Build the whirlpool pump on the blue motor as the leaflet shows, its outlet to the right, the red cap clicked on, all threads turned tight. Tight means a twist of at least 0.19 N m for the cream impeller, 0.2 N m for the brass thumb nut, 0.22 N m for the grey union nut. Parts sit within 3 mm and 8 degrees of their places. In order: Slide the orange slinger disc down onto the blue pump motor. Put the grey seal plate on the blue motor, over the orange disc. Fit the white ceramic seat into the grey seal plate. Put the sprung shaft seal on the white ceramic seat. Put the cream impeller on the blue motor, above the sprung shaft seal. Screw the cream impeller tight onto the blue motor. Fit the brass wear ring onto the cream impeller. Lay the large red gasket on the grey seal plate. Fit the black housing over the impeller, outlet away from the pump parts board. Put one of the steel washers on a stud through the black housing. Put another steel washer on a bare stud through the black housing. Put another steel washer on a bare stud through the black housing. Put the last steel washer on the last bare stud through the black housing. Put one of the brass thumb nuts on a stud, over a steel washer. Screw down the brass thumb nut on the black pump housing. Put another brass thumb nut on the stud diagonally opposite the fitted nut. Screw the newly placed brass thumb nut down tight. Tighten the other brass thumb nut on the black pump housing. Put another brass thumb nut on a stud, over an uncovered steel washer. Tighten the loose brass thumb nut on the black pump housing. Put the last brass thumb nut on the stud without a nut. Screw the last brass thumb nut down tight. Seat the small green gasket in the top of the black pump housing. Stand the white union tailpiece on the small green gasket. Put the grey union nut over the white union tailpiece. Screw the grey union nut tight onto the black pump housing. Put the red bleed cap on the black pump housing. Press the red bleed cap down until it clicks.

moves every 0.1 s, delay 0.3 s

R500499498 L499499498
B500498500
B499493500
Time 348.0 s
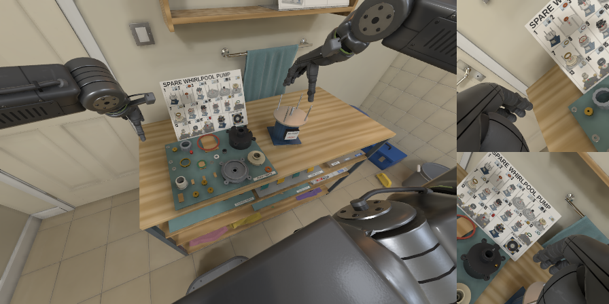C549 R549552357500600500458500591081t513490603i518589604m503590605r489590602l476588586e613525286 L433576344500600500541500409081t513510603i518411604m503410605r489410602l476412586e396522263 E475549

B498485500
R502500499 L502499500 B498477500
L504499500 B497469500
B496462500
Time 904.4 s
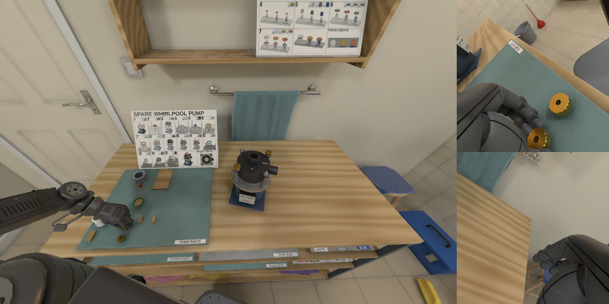C542 R619557290500600500531500595081t513490603i518589604m503590605r489590602l476588586e621533196 L400647314500600500400500506020t513477605i520445606m505444605r491466556l482467550e375559260 E518542

Lt501485496m500503498
Lt501489497r500500497
Ll501500498
Lm500505498r500500498
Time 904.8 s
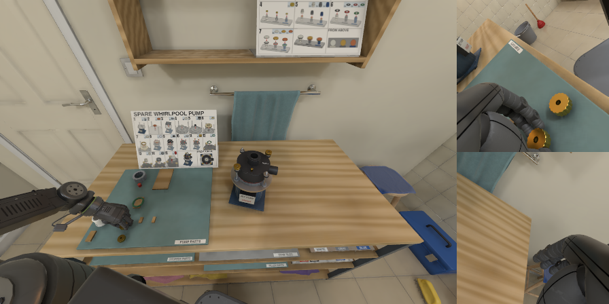C542 R619557290500600500531500595081t513490603i518589604m503590605r489590602l476588586e621533196 L400647314500600500400500506018t513476604i520446605m505444605r491467555l482467549e375559260 E518542

Lr500500498l501500498
Li499506498r500500498l500500498
Lt501489497r500500498
Lr500500498l500500498
Lm500505498r500500498
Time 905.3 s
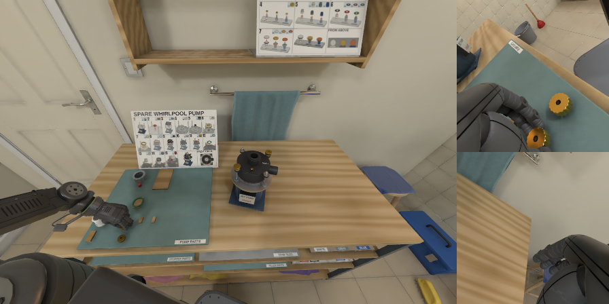C542 R619557290500600500531500595081t513490603i518589604m503590605r489590602l476588586e621533196 L400647314500600500400500506018t513475604i520446605m505444605r492467552l483467546e375559260 E518542

Lt501488497r500499498l500499498
L501499500m500506498
L502499500r500499499
Lr500499499l500499499
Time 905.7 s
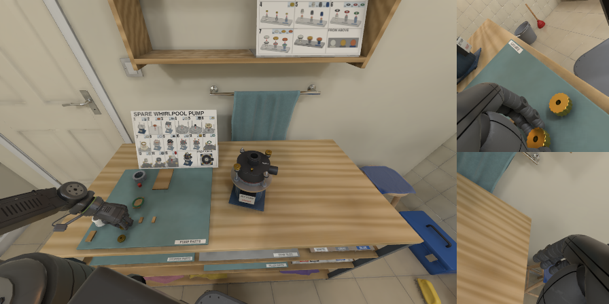C542 R619557290500600500531500595081t513490603i518589604m503590605r489590602l476588586e621533196 L400647314500600500400500506018t513475604i520446605m506444605r492467549l482467544e375559260 E518542

hold
Lt501487496i499506498m499506498r500499499
Lr500499499
Lt501486496
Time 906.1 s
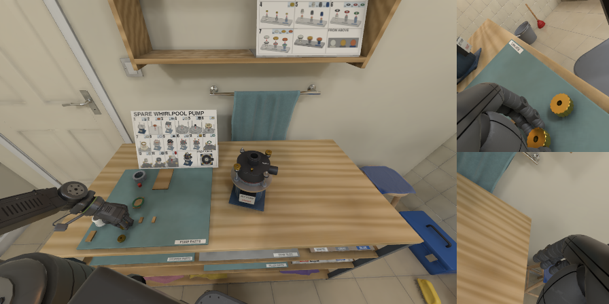C542 R619557290500600500531500595081t513490603i518589604m503590605r489590602l476588586e621533196 L401647314500600500400500506018t513475605i520446605m506444605r492466548l482465543e375559260 E518542

Li498507499r500499500
L501492501
L503480505500499500500
L508470516500496500500
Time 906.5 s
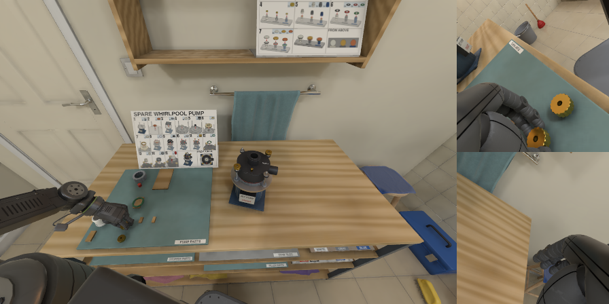C542 R619557290500600500531500595081t513490603i518589604m503590605r489590602l476588586e621533196 L401647314500600500400500506017t513475604i521446605m505444605r492465547l482465542e375559260 E518542

L515465531500492500500
L523465545500489500500
L530466553500487499500
L536468555500486499500
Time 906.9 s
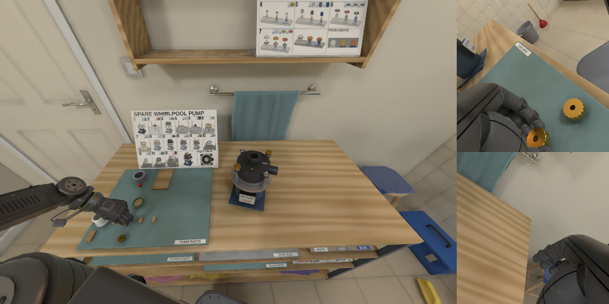C542 R619557290500600500531500595081t513490603i518589604m503590605r489590602l476588586e621533196 L402641317500600500400500504017t513475604i520446606m505444605r492464547l482465542e375558259 E518542

L541469554500486499500
L545469551501486500500t500487496i499508497
L549469548501486500500
L553470544501486500500
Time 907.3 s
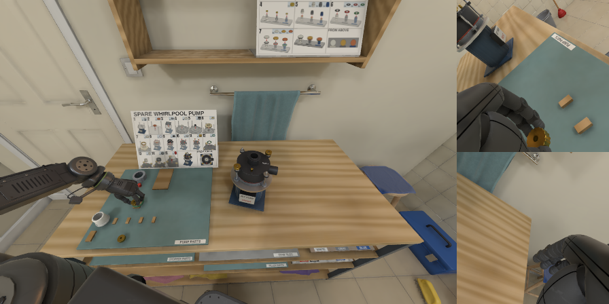C542 R619557290500600500531500595081t513490603i518589604m503590605r489590602l476588586e621533196 L411631332500600499400500490017t513475604i520446606m505444605r492464547l482465542e375557266 E518542

L556470541501486499500
L559470537501486499500
L562470532501486499500e516492538
L565471527501487500500e518490538
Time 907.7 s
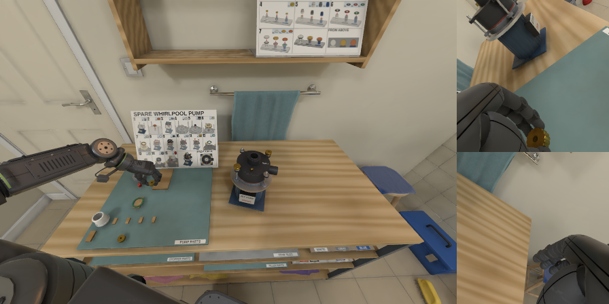C542 R619557290500600500531500595081t513490603i518589604m503590605r489590602l476588586e621533196 L426622347499600499403499476017t513475604i520446605m505444605r492464547l482465542e378556277 E518542

Re500498500 L566470523501487500500e521487538
L568471518501487500500e523486537
L568471514501487499500e526486538
L570471508501487499500e529482537
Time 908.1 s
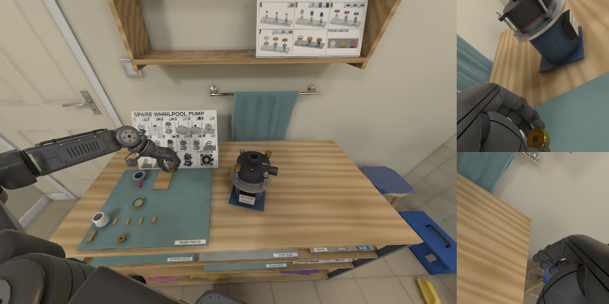C542 R619558290500600500531500595081t513490603i518589604m503590605r489590602l476588586e621533195 L444614358500600499407499462017t513475604i520446605m505444605r492464547l482465542e383555289 E518542

L570471503501487499500e530481535
L570471498501487499500
L570472494501487500500
L569472489501487500500
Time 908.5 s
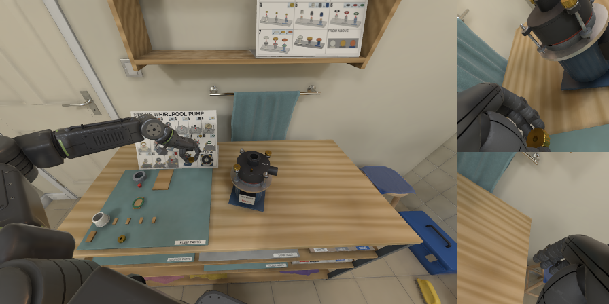C542 R619558290500600500531500595081t513490603i518589604m503590605r489590602l476588586e621533195 L465606362500600499413499450017t513475604i520446605m505444605r492464547l482465542e390550300 E518542

L569472485500487499500
L568472481500487499500e547476529
L567472477500487499500e550473526
L565473472501487499500e553472523
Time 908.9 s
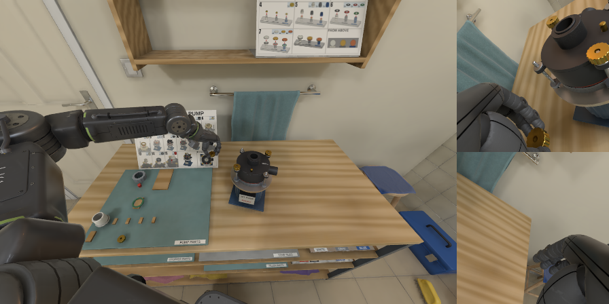C542 R619558290500600500531500595081t513490603i518589604m503590605r489590602l476588586e621533195 L487597360499600500421499439017t513475604i520446605m505444605r492464547l482465542e401544311 E518542

L563472469501487499500e555472519
L561472465501487499500
L559472463500487499500
L553480462500488499500
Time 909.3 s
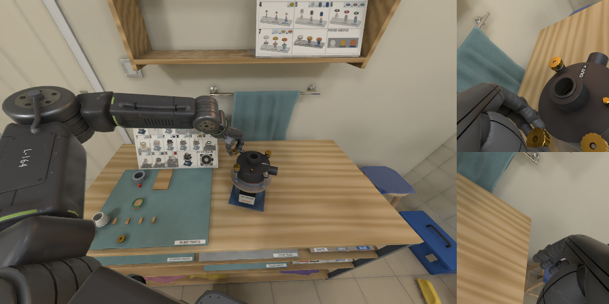C542 R619558290500600500531500595081t513490603i518589604m503590605r489590602l476588586e621533195 L507589354499600500430499428017t513475604i520446605m505444605r492464547l482465542e416536319 E518542

L546492465500490499500
L534506472500493500500e543493505
L521518482500496500500e530502505
L509521490e517505504
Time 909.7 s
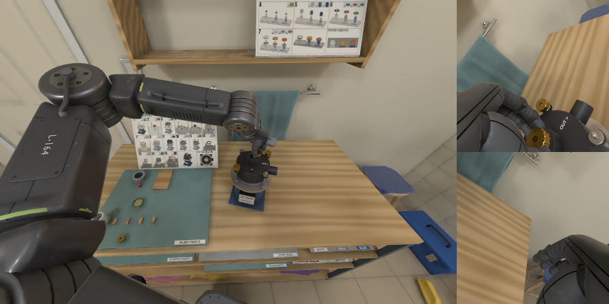C542 R619558290500600500531500595081t513490603i518589604m503590605r489590602l476588586e620533195 L525581343500600500441500420017t513475604i520446605m505444605r492464547l482465542e433528324 E518542

L502516496500499499500
hold
hold
hold
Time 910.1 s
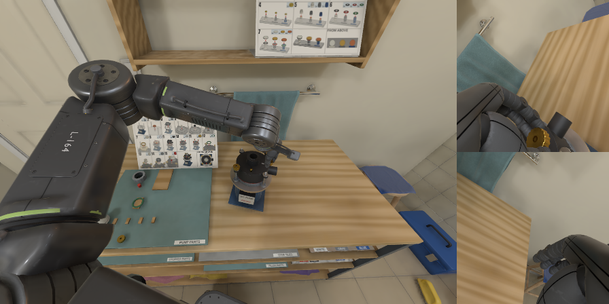C542 R619558290500600500531500595081t513490603i518589604m503590605r489590602l476588586e620533195 L532586337500600500445500417017t513475604i520446605m505444605r492464547l482465542e444528325 E518542

hold
hold
hold
hold
L497499499
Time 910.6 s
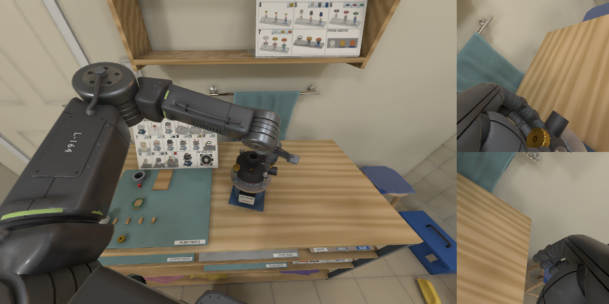C542 R619558290500600500531500595081t513490603i518589604m503590605r489590602l476588586e620533195 L533587337500600500445500417017t513475604i520446605m505444605r492464547l482465542e445528326 E518542

Lt500488496i499507498m500507497
hold
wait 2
L498501500t501489497i499505498m501505498
L498503499t501491498i499504499
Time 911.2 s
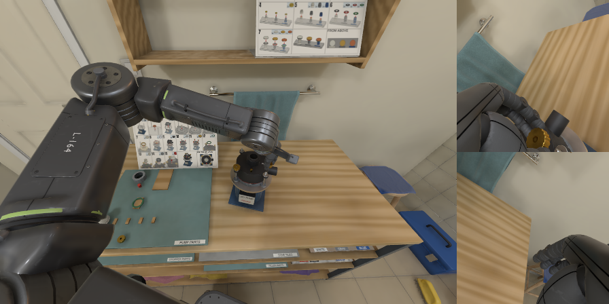C542 R619558290500600500531500595081t513490603i518589604m503590605r489590602l476588586e620533195 L532587337500600500445500417017t512475604i520447605m505445605r492464547l482465542e444528326 E518542

L498505499
L498506498
L498506498500500501500i499505499
L498507498
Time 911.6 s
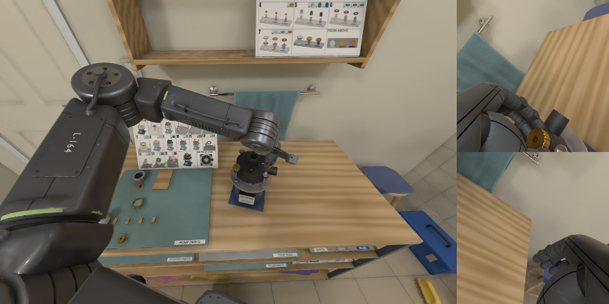C542 R619558290500600500531500595081t513490603i518589604m503590605r489590602l476588586e620533195 L532588337500600500445500417018t512476604i520446605m506444605r492464547l482465542e444529326 E518542

L498507498
L498507498t501489497
L498506498
L498506498t501488497
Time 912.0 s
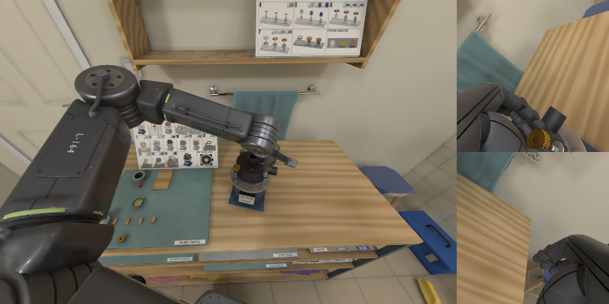C542 R619558290500600500531500595081t513490603i518589604m503590605r489590602l476588586e620533195 L532590337500600500445500417018t512476605i520447605m506445604r492464547l482465542e445530326 E518542

L498506499i499505498m499505498
L498505499t502488497
L498504499i499506498m499506498
L498503499
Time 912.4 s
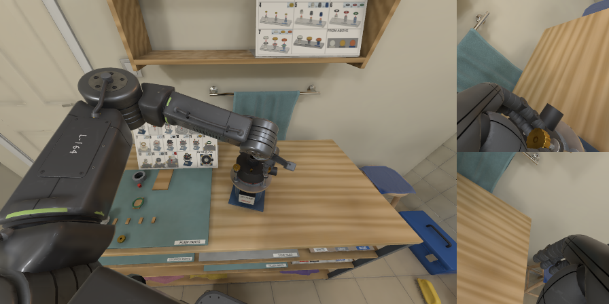C542 R619558290500600500531500595081t513490603i518589604m503590605r489590602l476588586e620533195 L532592337499600500445500417018t512476604i520446605m506444605r492464547l482465542e445531326 E518542

hold
L499502500
L499502500t501487496
L499502500i499507498
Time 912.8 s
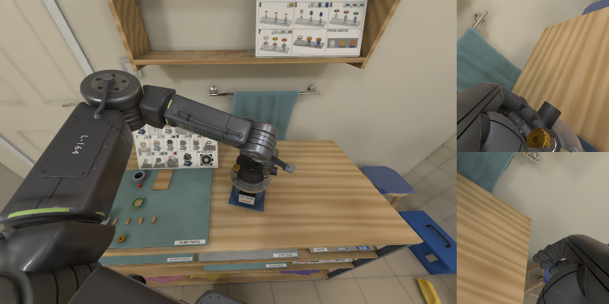C542 R619558290500600500531500595081t513490603i518589604m503590605r489590602l476588586e620533195 L531594336499600500445500417018t513475605i520446605m505445604r492464547l482465542e445532327 E518542

L499502499
Lt500487496m500506498
L498502499
L498502499
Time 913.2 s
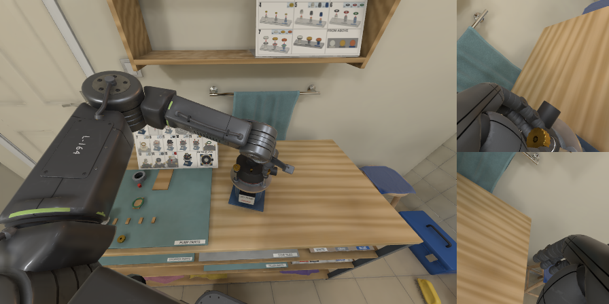C542 R619558290500600500531500595081t513490603i518589604m503590605r489590602l476588586e620533195 L532595337499600500445500417017t513475604i520446605m505445605r492464547l482465542e445532327 E518542

L498502499
L499502499
hold
hold
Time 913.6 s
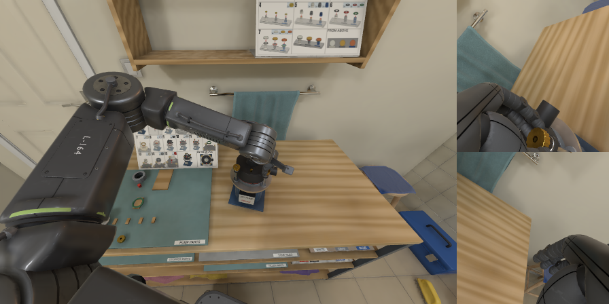C542 R619558290500600500531500595081t513490603i518589604m503590605r489590602l476588586e620533195 L531595337499600500445500417017t512475604i520446605m505444605r492464547l482465542e445533327 E518542

L498500499
hold
hold
L498499499500511500500
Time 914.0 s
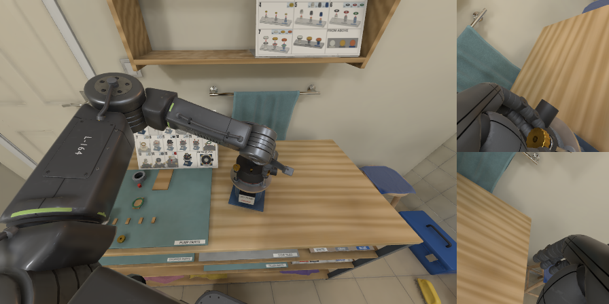C542 R619558290500600500531500595081t513490603i518589604m503590605r489590602l476588586e620533195 L532596337499600500445500417017t512475604i520446605m505444605r492464547l482465542e445533327 E518542

L498499499500524500500e483502499
L497499499500541500500
L497500499499553500500
L497499499500561500500
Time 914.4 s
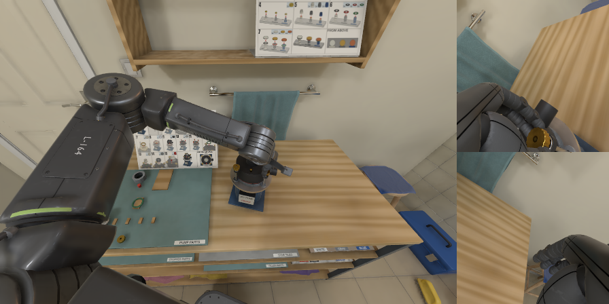C542 R619558290500600500531500595081t513490603i518589604m503590605r489590602l476588586e620533195 L531596336499600500441499419017t512475604i520446605m505444605r492464547l482465542e445533327 E518542

L497499500500564499500
L498499500500565498500t500490497m500509497
L498499501499565497500
L498499501499566497500e516539508
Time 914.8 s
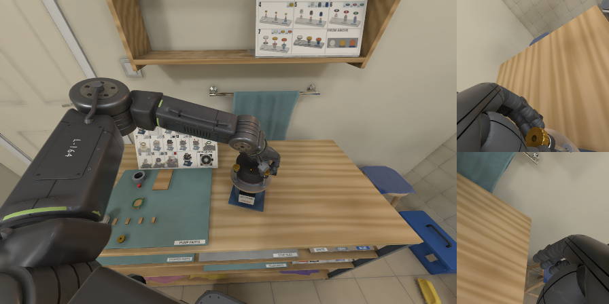C542 R619558290500600500531500595081t513490603i518589604m503590605r489590602l476588586e620533195 L531596336497600500408497461017t513474604i520446605m505443605r492464547l482465542e437535327 E518542

L498499500498567498500
L498499500498567498500e542526507
L498499500498564498500e546512504
L498498499499548498500
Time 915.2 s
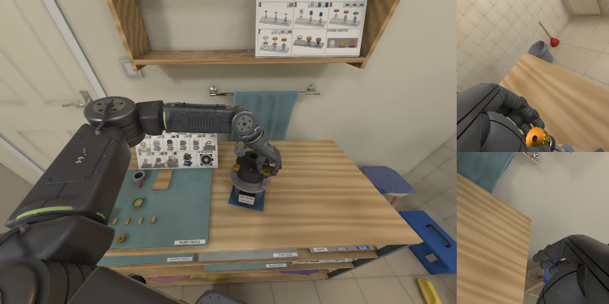C542 R619558290500600500531500595081t513490603i518589604m503590605r489590602l476588586e620533195 L531596337498600501404498527017t513474604i520446605m505444605r492464547l482465542e437545328 E518542

hold
hold
L498498499500504500500
hold
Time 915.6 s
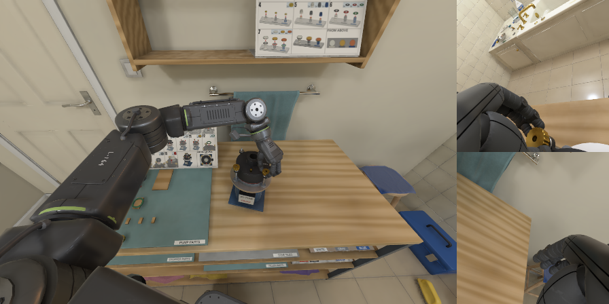C542 R619558290500600500531500595081t513490603i518589604m503590605r489590602l476588586e620533195 L531596337500600500438500578017t513474604i520446605m505444605r492464547l482465542e448550330 E518542

hold
hold
L498499499t499491498i499505499m500505498
Lt500497499i500502499m500502499
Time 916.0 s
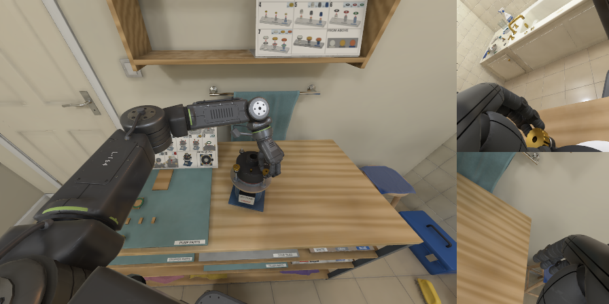C542 R619558290500600500531500595081t513490603i518589604m503590605r489590602l476588586e620533195 L531596337500600500443500582017t513475604i520447605m505444605r492464547l482465542e451550330 E518542

Lt500501500i500499500m500499500
Lt500501500i500499500m500499500
Lt500502500i500498500m500498500
Lt500502500i500498500m500498500
hold
Lt500502500i500498500r500500501l500500501
L499499499500498500500m500501500l500501503e501496500
L499499499500487500500r500502505l501503504e490490499
L499500499500472500500m501501500r500501503l500501503
L499500499500453500500e465480496
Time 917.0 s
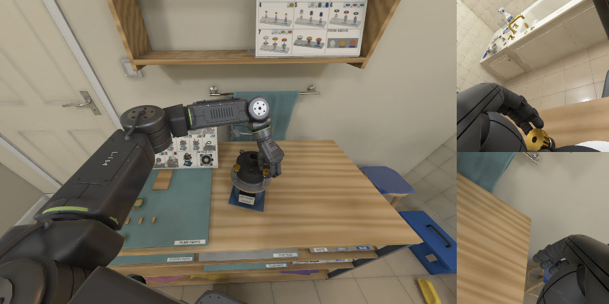C542 R619558290500600500531500595081t513490603i518589604m503590605r489590602l476588586e620533195 L531596337500600500443500582024t513478604i520443605m505441605r492464548l482465543e451550330 E518542

L499499499500439500500r500501503l500500501
L499499499500431499500l500500501
L499498498500430498500l500500501e478445485
L500498498500432497500r500500502l500500501
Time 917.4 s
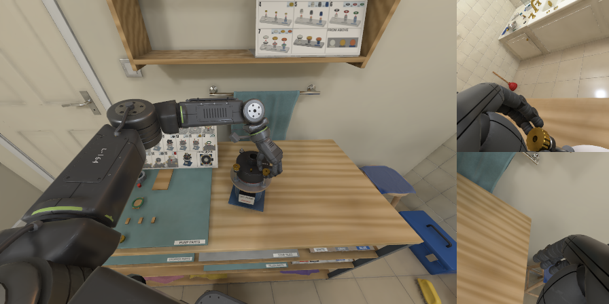C542 R619558290500600500531500595081t513490603i518589604m503590605r489590602l476588586e620533195 L531596337499600501421498561024t513479604i520442605m505442605r492465551l482466546e446547329 E518542

L499498497500436498500l501501503e509438481
L499498497500438498500e514461488
L499498498500435498500
L500498500502430498500
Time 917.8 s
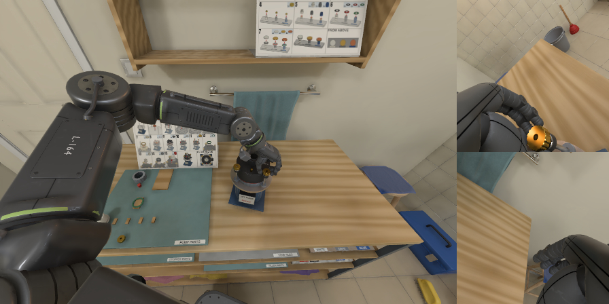C542 R619558290500600500531500595081t513490603i518589604m503590605r489590602l476588586e621533195 L531596337498600501400498491025t513479604i520442605m506442605r492467554l482467548e439532326 E518542

L501498502503425498500e545489497
L501498501503423499500e559485492
L500498501503422499500e566485488
L500498500503429500500e567482482
